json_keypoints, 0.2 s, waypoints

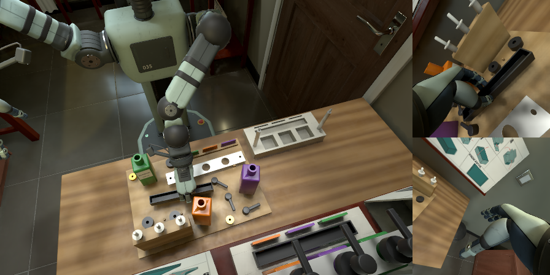R 476 -331 1137, 1 1 -100, 96 -29 0, 81, tips 13 -10 103, 18 89 104, 3 90 105, -11 90 102. L 590 -19 836, 0 0 -100, -100 7 0, 21, tips 13 -22 104, 20 -55 105, 5 -55 105, -8 -34 49. Base. Camera 852 -3 1536, -52 12 -84, 28 96 -3
{"right": {"points": [475.2, -332.0, 1257.3, 427.7, -316.6, 1137.1, 524.1, -345.6, 1137.4], "thumb": [12.5, -10.3, 103.3], "index": [17.7, 89.0, 104.3], "middle": [3.3, 89.6, 105.3], "ring": [-10.5, 89.9, 102.2]}, "left": {"points": [590.4, -19.4, 956.0, 569.5, -17.9, 836.1, 610.6, -20.6, 835.9], "thumb": [12.8, -21.5, 104.2], "index": [20.0, -55.3, 105.2], "middle": [4.7, -55.5, 105.1], "ring": [-8.0, -33.8, 49.1]}, "base": [0.0, 0.0, 0.000]}

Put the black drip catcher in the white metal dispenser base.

{"right": {"points": [474.5, -331.7, 1257.5, 427.2, -316.5, 1137.3, 523.6, -345.3, 1137.8]}, "left": {"points": [568.4, 6.0, 981.8, 552.3, 8.0, 862.2, 578.5, 6.5, 861.5], "thumb": [13.8, -34.8, 100.6], "index": [19.1, -47.6, 103.2], "middle": [4.5, -49.0, 102.9], "ring": [-8.1, -34.3, 48.2]}, "base": [0.1, 0.0, 0.000]}
